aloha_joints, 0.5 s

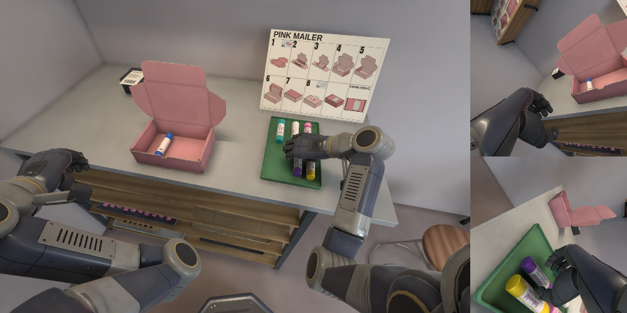R joints 12 25 14 98 38 -97 -94, 524 -257 890, 48 -10 -87, 31 95 5, 41, tips 15 19 124, 21 75 125, 4 76 125, -12 76 122, -28 77 109. L joints -29 37 65 140 -1 -104 -38, 412 309 1023, 37 6 -93, -91 -16 -38, 29, tips 15 -25 124, 21 -69 125, 4 -68 125, -12 -69 122, -27 -71 109. Torso joints 559. Base. Head -6 50. Camera 110 -8 1416, 64 -6 -77, -10 -100 0
[-0.502, 0.637, 1.133, 2.439, -0.012, -1.816, -0.671, 0.30, 0.015, -0.025, 0.124, 0.021, -0.069, 0.125, 0.004, -0.068, 0.125, -0.012, -0.069, 0.122, -0.027, -0.071, 0.109, 0.214, 0.433, 0.244, 1.705, 0.664, -1.695, -1.640, 0.43, 0.015, 0.019, 0.124, 0.021, 0.075, 0.125, 0.004, 0.076, 0.125, -0.012, 0.076, 0.122, -0.028, 0.077, 0.109, 0.559, 0.000, 0.000, 0.000, -0.097, 0.871]

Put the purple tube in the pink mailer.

[-0.502, 0.637, 1.133, 2.439, -0.012, -1.816, -0.671, 0.30, 0.015, -0.024, 0.124, 0.021, -0.069, 0.125, 0.004, -0.068, 0.125, -0.012, -0.069, 0.122, -0.027, -0.071, 0.109, 0.214, 0.398, 0.245, 1.680, 0.669, -1.648, -1.677, 0.43, 0.015, 0.018, 0.124, 0.021, 0.075, 0.125, 0.004, 0.076, 0.125, -0.012, 0.075, 0.122, -0.028, 0.077, 0.109, 0.559, 0.000, 0.000, 0.000, -0.096, 0.870]
